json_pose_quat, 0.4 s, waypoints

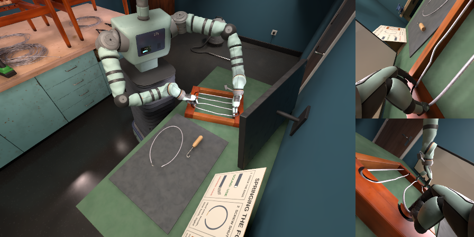R 404 113 49, 16 30 -94, 69 65 32, 0, tips 18 37 67, 15 39 104, 5 36 63. L 599 287 46, 15 10 -98, -65 76 -2, 32, tips 13 -9 105, 13 -70 105, 5 -37 62. Base. Camera 989 -448 834, -53 39 -76, 58 82 1
{"right": {"position": [0.404, 0.113, 0.049], "rotation": [0.016, 0.380, 0.909, 0.171], "gripper": 0.000, "thumb": [0.018, 0.037, 0.067], "index": [0.015, 0.039, 0.104], "middle": [0.005, 0.036, 0.063]}, "left": {"position": [0.599, 0.287, 0.046], "rotation": [0.087, -0.346, 0.934, 0.023], "gripper": 0.032, "thumb": [0.013, -0.009, 0.105], "index": [0.013, -0.070, 0.105], "middle": [0.005, -0.037, 0.062]}, "base": [0.000, 0.000, 0.000]}

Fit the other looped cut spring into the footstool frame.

{"right": {"position": [0.404, 0.112, 0.047], "rotation": [0.003, 0.360, 0.912, 0.196], "index": [0.015, 0.035, 0.102]}, "left": {"position": [0.593, 0.282, 0.059], "rotation": [0.077, -0.346, 0.935, 0.025], "gripper": 0.031, "thumb": [0.009, -0.008, 0.105], "middle": [0.005, -0.036, 0.062]}}
